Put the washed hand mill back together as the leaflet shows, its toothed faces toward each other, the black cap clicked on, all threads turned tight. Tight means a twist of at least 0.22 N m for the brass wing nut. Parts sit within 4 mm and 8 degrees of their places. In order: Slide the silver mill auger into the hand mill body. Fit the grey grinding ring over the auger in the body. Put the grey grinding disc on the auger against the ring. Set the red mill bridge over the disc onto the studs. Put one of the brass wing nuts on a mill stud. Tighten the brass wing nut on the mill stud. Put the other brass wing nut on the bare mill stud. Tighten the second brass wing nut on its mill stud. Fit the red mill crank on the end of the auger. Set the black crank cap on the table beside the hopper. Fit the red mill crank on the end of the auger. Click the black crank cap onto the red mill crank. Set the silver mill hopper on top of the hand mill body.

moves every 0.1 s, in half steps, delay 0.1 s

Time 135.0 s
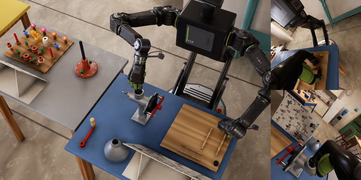C553 R497853519504600496464498407000t521544580i517548625m506544574r490540567l478538560e469825610 L612916487501600499513499401034t515478624i524429625m506429625r490460566l479461559e657838512

hold
Lt500495500i500504500m500505500
hold
Lt500495500m500505500
Lt500494500i500504500m500505500
Lm500505500
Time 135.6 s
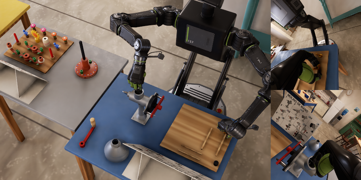C553 R497853519504600496464498407000t521544580i517548625m506544574r490540567l478538560e469825610 L612916487501600499513499401028t515476625i524432625m506434625r490460566l479461559e657838512

Lt499493499i500504500m500505500
Lt499492499i500504500m500505500
Li500504500m500505500
Lt500493499i500504500m500505500
Lt500493499i500504500m500505500
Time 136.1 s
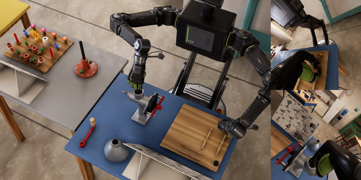C553 R497853519504600496464498407000t521544580i517548625m506544574r490540567l478538560e469825610 L612916487501600498513498401017t515472625i524439625m506442626r490460566l479461559e657837512

Lt500493499i500504500m500501499
Lt500497499i499500500m500501499
Lt500492498i499502499m500503498r500500499
Lt501487496i499504498m500506498r500500497l501500497
Lt502485495i499506498m499507497
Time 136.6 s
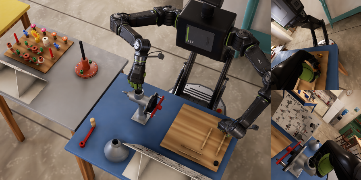C553 R497853519504600496464498407000t521544580i517548625m506544574r490540567l478538560e469825610 L612916487501600499513499401012t515469624i523441625m506444625r490460565l479461559e657838512

Lr500500497
Lt499489497i499506498m499506497r500500497l501500497
Lt498490497
Lr500500497
Lr500499497l500500498
hold
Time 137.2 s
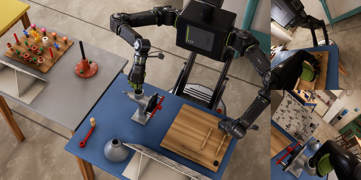C553 R497853519504600496464498407000t521544580i517548625m506544574r490540567l478538560e469825610 L612916487501600499513499401006t517465623i523442624m505446624r490460560l479461554e657838512

L499500504
L499494504500498500500t497490497r499499498l500499499
L497486504504490503500
L497476504505478507500t497492497i500503499m500504498l500499499
L495472503508464512500t497493498r500499499l500499499
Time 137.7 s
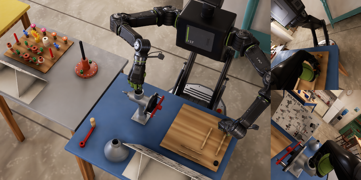C553 R497853519504600497464498407000t521544580i517548625m506544574r490540567l478538560e469825610 L612915488500600500516500401006t516465624i523443624m505446624r490459557l479460552e658838512

L493474505514448515500
L491476506518438515500t499494499i500502500m500504499r500498499l500499499
L486478510522434516500t499493498
L478478510524436514500t499492497i499503499m500505498
L474478512526436513500t499493498e542504524
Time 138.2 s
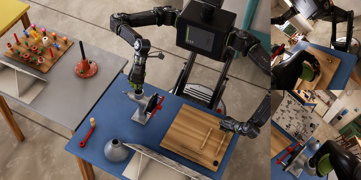C553 R497853519504600496464498407000t521544580i517548625m506544574r490540567l478538560e469825610 L609909489486598510559517421007t514465624i524443625m506445625r490457556l478459551e671839517

L469476513527436511500t499492498m500506497
L467476514528436511500t500491497i499504499m500507497
L462478518533438510500t500490497
L458478519535440508500
L454478518537442507500
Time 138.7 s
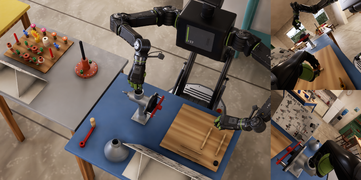C553 R497853519504600496464498407000t521544580i517548625m506544574r490540567l478538560e469825610 L598903493465591522590539480006t515465624i523443625m506446625r490457556l478458551e684841525

L452478518540442505500
L452478520542444503500
L449476521542446501500
L447476521545446500500
L448476519547448500500
